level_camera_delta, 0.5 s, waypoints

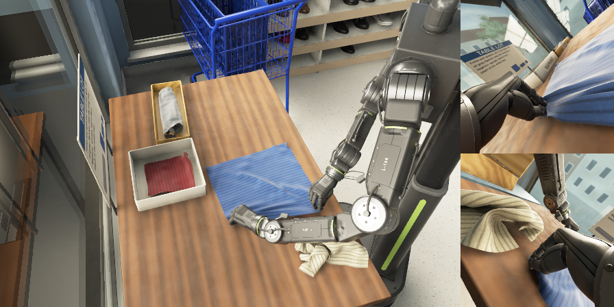R 269 1088 735, -13 96 -26, -78 -27 -57, 0, tips 12 31 105, 16 41 105, 3 41 107, -10 38 102, -23 40 92. L -11 1088 702, -38 87 33, 66 50 -56, 0, tips 13 -32 105, 21 -38 104, 5 -40 106, -11 -38 103, -24 -40 92. Base. Camera 1906, -2 74 68, 100 3 0

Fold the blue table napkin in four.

R501501498500499499501t503523490i500488495m502491495r500501500l500500500 L500502500500500500500t500497498i497494501m498493499r499488501l497489502 B500500499
